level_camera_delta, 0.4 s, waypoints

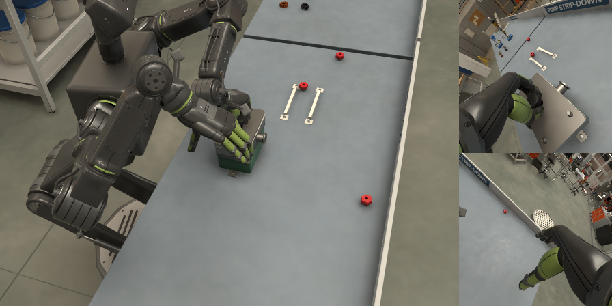R -70 737 728, 0 100 0, 99 0 -16, 96, tips 15 -12 123, 21 106 124, 4 106 125, -13 107 122, -28 104 102. L -36 963 1054, -1 100 7, -58 5 -82, 18, tips 16 -30 124, 24 -64 126, 5 -61 125, -9 -40 60, -20 -34 60. Base. Camera 1092, -5 72 70, 100 7 0

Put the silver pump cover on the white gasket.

R500500500500500500500 L500499500500500500531t499513501i500486500m501481500r500500504l500498502 B500500500
